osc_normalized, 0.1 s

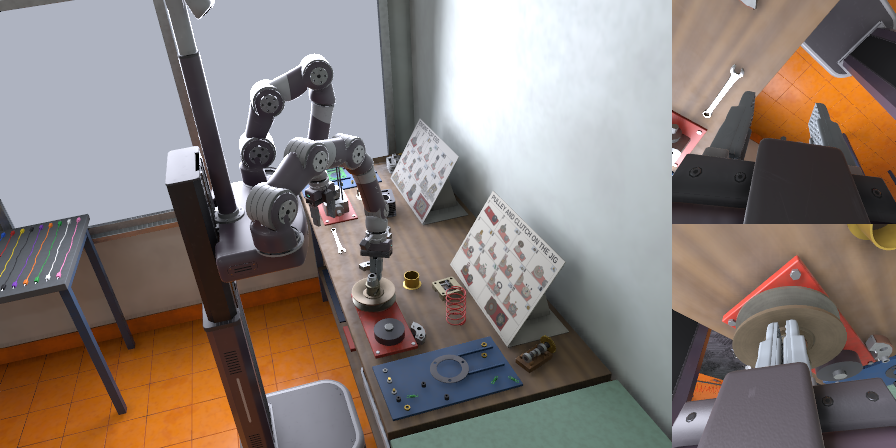R 352 -3 77, -16 -27 -95, 87 -49 0, 6. L 236 190 219, 1 -1 -100, -87 -50 0, 57. Base. Camera 31 -1407 1188, 13 84 -53, 97 -22 -11

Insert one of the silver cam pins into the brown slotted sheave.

[-0.006, -0.011, 0.001, 0.027, -0.010, 0.001, 0.91, 0.000, 0.000, 0.000, 0.000, 0.000, 0.000, -0.22, 0.000, 0.000, 0.000]
